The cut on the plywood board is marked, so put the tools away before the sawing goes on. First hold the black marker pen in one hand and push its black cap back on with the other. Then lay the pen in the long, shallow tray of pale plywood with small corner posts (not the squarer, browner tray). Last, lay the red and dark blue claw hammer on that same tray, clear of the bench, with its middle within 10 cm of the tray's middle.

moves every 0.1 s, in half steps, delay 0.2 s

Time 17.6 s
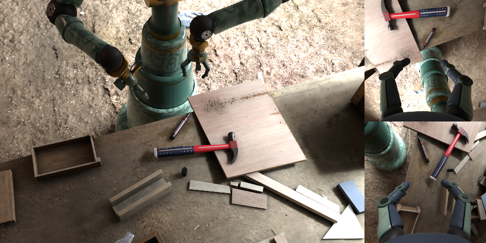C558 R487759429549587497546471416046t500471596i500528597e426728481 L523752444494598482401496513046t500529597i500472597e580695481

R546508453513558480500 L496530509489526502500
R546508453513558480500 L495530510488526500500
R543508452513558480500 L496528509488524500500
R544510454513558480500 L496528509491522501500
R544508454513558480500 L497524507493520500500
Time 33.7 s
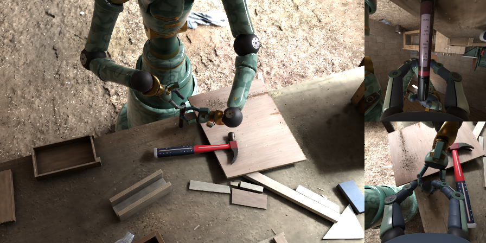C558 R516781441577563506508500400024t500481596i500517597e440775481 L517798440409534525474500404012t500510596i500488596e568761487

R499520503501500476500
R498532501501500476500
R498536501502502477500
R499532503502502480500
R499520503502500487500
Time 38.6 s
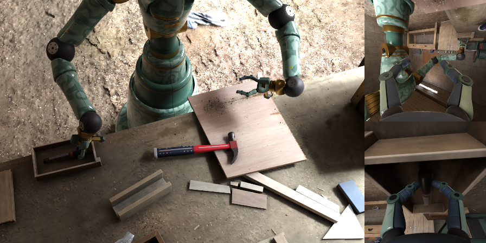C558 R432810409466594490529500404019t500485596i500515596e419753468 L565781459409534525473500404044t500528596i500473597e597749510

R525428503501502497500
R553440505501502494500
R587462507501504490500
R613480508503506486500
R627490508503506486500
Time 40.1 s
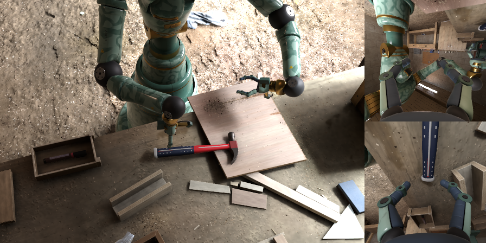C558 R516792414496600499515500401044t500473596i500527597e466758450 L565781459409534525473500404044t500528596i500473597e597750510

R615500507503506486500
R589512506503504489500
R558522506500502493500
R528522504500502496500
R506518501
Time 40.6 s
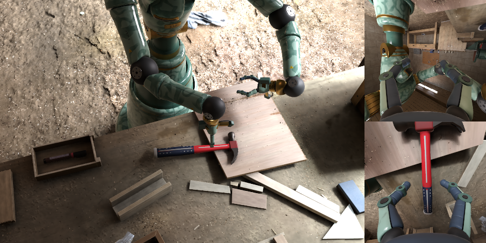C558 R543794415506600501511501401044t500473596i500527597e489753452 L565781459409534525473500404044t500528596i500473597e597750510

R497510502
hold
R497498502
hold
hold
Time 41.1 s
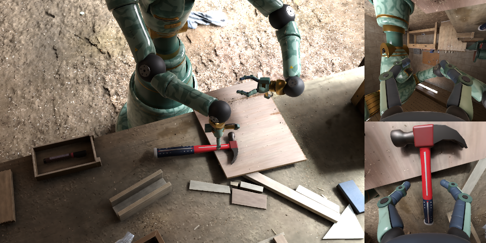C558 R545797415507600501510501401044t500473596i500527597e490752453 L565781459409534525473500404044t500528596i500473597e597750510

hold
hold
R494498501
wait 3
R497512502t500505500i500495500
R498528504
R499536503t500505500i500495500
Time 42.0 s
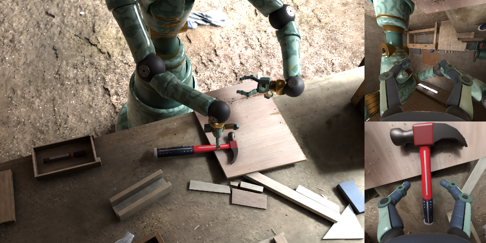C558 R544797415507600501510501401043t500473596i500527597e490753453 L565781459409534525473500404044t500528596i500473597e597750510

R499538503t500505500i500495500
R499532503t500505500i500495500
R499524503t500505500i500495500
R498512504t500505500i500495500
Rt500505500i500495500
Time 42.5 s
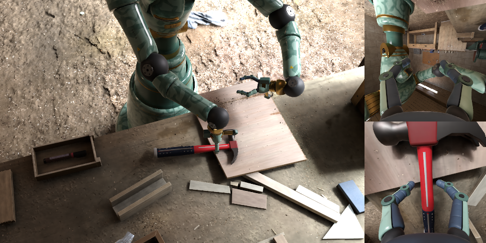C558 R545807415507600502510501401027t500481596i500519597e494753455 L565781459409534525473500404044t500528596i500473597e597750510

Rt500504500i500500501
Rt500505500i500501500
R497498502t500506498i500489496
Rt500518491i500472485
Rt500526482i500462472
Rt500528479i500462469
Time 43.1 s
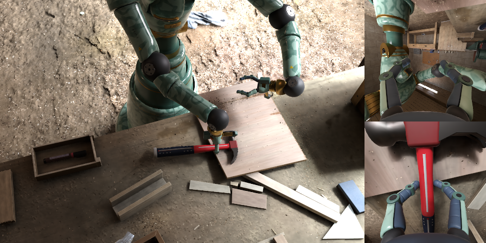C558 R545808415507600501510501401017t500487596i500515596e494753455 L565781459409534525473500404044t500528596i500473597e597750510

Rt500528480
Ri500462470
R497496502
R497490502
R497480502
R497466502
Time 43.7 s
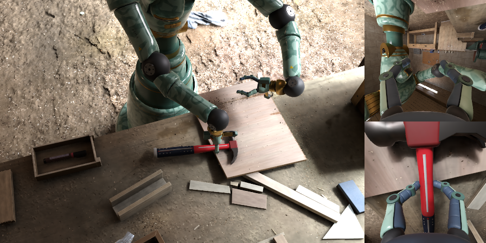C558 R545808415507600501510501401016t500488595i500515596e493753455 L565781459409534525473500404044t500528596i500473597e597750510

R497454502
R489442502
R479438501
R461446501500498500500
R442458501500496500500e446508484
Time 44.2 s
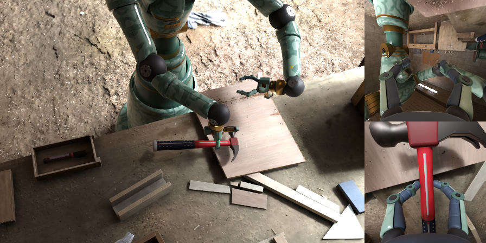C558 R543797415507600501510501401016t500489595i500515596e488754452 L565781459409534525473500404044t500528596i500473597e597750510

R422472499500496500500e429514488
R405484498499496503500e420518493
R395492497499496503500e415518499
R392496496498496501500e411514504
R392496496500494500500
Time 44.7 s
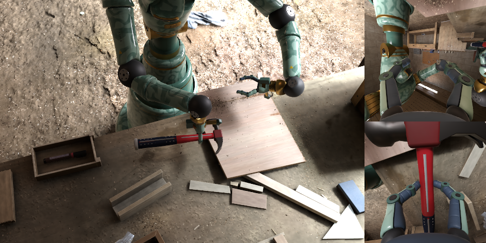C558 R521790414505600501514500401016t500489595i500515596e468759450 L565781459409534525473500404044t500528596i500473597e597749510

R389496496501494502500
R389496496499496503500
R392494496498496501500
R392494496498494501500
R392496496499494503500
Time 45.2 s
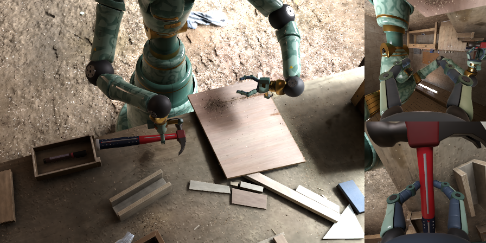C558 R494790413504600501518500402016t500489595i500515596e443759455 L565781459409534525473500404044t500528596i500473597e597749510

R392496496501496502500t500526481i500461468
R392494496501496502500
R392494496499496503500
R392496496498496501500
R392496496498494501500
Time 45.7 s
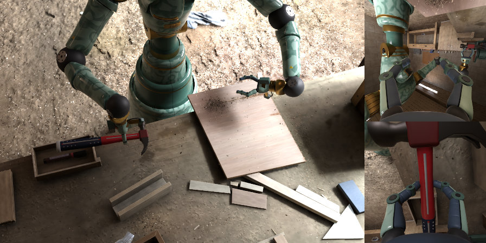C558 R465789412503600501523500403015t500489595i500515596e423752462 L565781459409534525473500404044t500528596i500473597e597749510

R395494497499494503500
R400498498499496503500
R410504499498496501500
R427512500
R446520500501498502500
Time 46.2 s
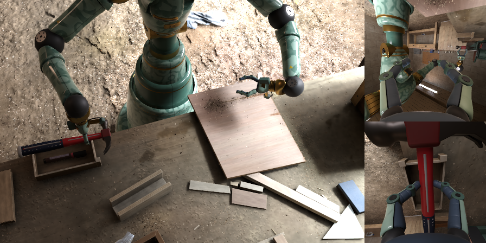C558 R436789410501600500527500404015t500489595i500515596e410742469 L565781459409534525473500404044t500528596i500473597e597750510

R469524500
R487524501
R497518502
R500510504
R502502503
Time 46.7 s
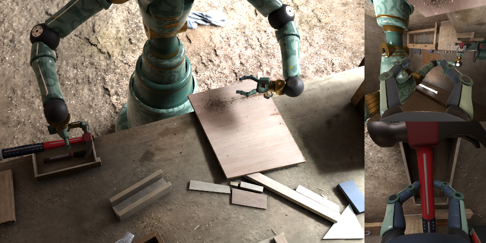C558 R426796410500600501529501404015t500489595i500515596e410743470 L565781459409534525473500404044t500528596i500473597e597750510

hold
R501496502
hold
hold
hold
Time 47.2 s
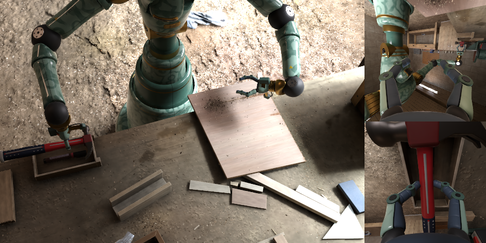C558 R426798410500600501529501404015t500489595i500515596e411743470 L565781459409534525473500404044t500528596i500473597e597750510

R502496503
R505496504
hold
hold
hold
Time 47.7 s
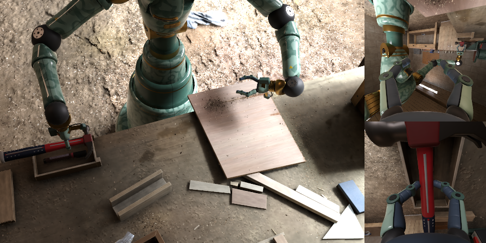C558 R426798410500600501529501404015t500489595i500515596e411744470 L565781459409534525473500404044t500528596i500473597e597750510

R501502502
R501512502
R499520503
R499524503500498500500
R500522504
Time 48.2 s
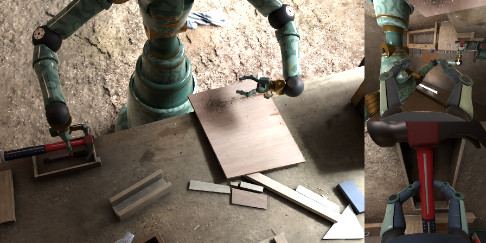C558 R426800410500600501529500404015t500489595i500515596e412745470 L565781459409534525473500404044t500528596i500473597e597750510

R501516502
R501510502
R501506502
Rt500525483i500461467
hold
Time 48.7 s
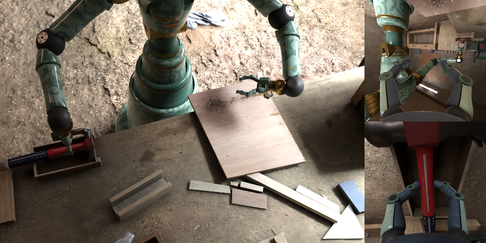C558 R426806410500600501530501404015t500490594i500516596e413748470 L565781459409534525473500404044t500528596i500473597e597749510

hold
R501504502t500514494i500475488
Rt500501500i500499500
R500502504t500498500i500502500
R500498504t500497500i500504500
R499486503t500489501i500509500
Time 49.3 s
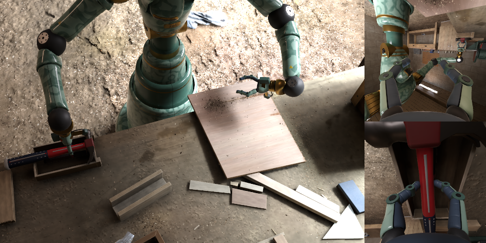C558 R426806410500600501530501404019t500488595i500518597e413748470 L565781459409534525473500404044t500528596i500473597e597750510

R499470503t500484501i500512500
R501448506t500488501i500508500
R500428512
R497410525t500498500
R496402535e456412520
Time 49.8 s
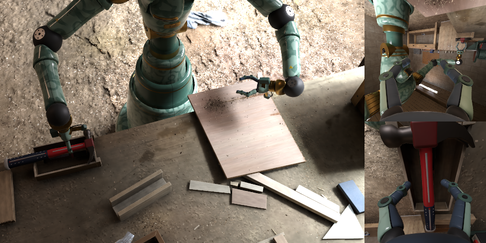C558 R426793411500600501530500404045t500472596i500529597e409742471 L565781459409534525473500404044t500528596i500473597e597750510

R499418536
R501442528
R503468517i500499500 L501500502
hold
hold
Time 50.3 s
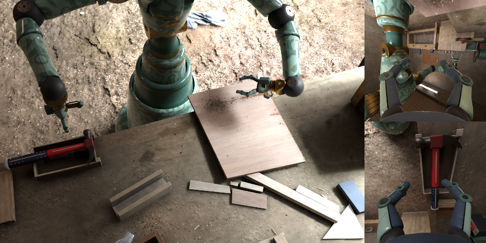C558 R426778418500600501530501404046t500472596i500529597e402720474 L565781459409534525474500404044t500528596i500473597e597749510

hold
hold
hold
hold
hold
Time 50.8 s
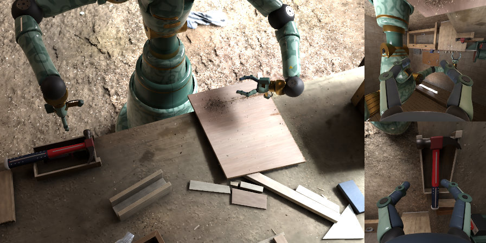C558 R426778418500600501530501404045t500472596i500528597e402720474 L565781459409534525473500404044t500528596i500473597e597749510

hold
hold
hold
hold
hold
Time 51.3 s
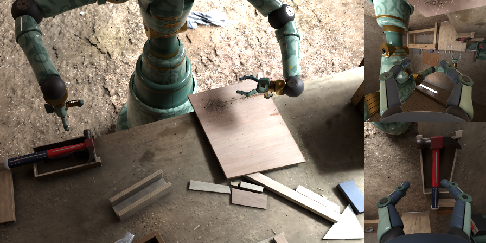C558 R426778418500600501530501404045t500472596i500528597e402720474 L565781459409534525473500404044t500528596i500473597e597749510

done
